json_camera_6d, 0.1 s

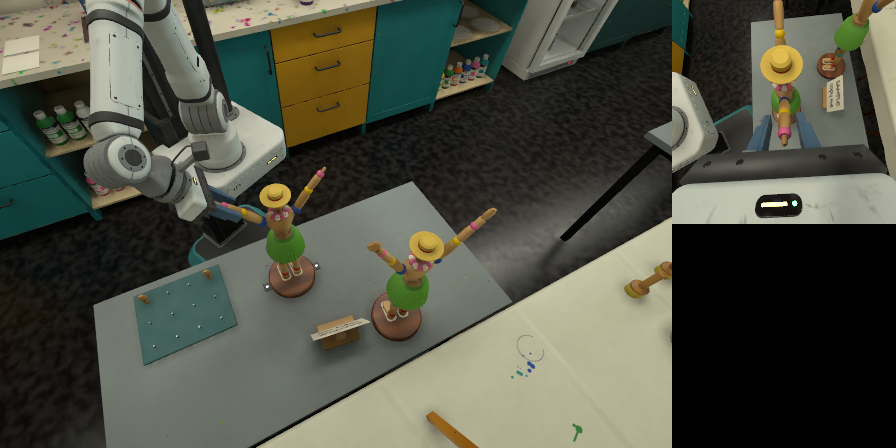R -213 -32 693, 51 27 82, 44 73 -52, 35. Base. Camera 1662, 1 -57 -82
{"arm": {"position": [-0.213, -0.032, 0.693], "rotation": [0.739, -0.625, -0.251, 0.444, 0.732, -0.517], "gripper": 0.035}, "base": [0.000, 0.000, 0.000]}

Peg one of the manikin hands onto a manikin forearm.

{"arm": {"position": [-0.218, -0.034, 0.686], "rotation": [0.739, -0.625, -0.250, 0.444, 0.732, -0.517], "gripper": 0.035}, "base": [0.000, 0.000, 0.000]}
